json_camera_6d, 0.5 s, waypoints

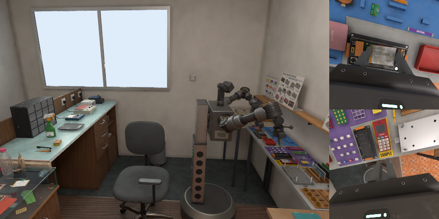R 900 269 1669, 25 93 27, -7 29 -95, 13. L 1002 226 2210, 38 89 24, -8 30 -95, 65. Base. Camera 1754, 0 -96 -29
{"right": {"position": [0.900, 0.269, 1.669], "rotation": [0.965, -0.222, -0.142, -0.073, 0.294, -0.953], "gripper": 0.013}, "left": {"position": [1.002, 0.226, 2.210], "rotation": [0.922, -0.340, -0.188, -0.084, 0.296, -0.951], "gripper": 0.065}, "base": [0.000, 0.000, 0.000]}

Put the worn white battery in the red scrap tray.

{"right": {"position": [0.900, 0.268, 1.669], "rotation": [0.964, -0.223, -0.142, -0.073, 0.294, -0.953], "gripper": 0.013}, "left": {"position": [1.001, 0.222, 2.209], "rotation": [0.922, -0.341, -0.183, -0.084, 0.284, -0.955], "gripper": 0.074}, "base": [0.000, 0.000, 0.000]}
